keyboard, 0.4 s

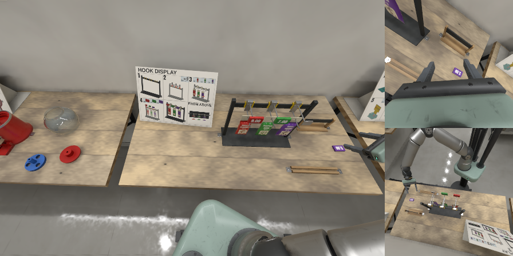R 684 597 343, -14 71 69, 80 -33 51, 72. Base. Camera 774, 0 83 56, 100 0 0

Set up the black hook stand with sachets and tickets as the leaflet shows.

> d62 f70 w20 k5 e23 j14
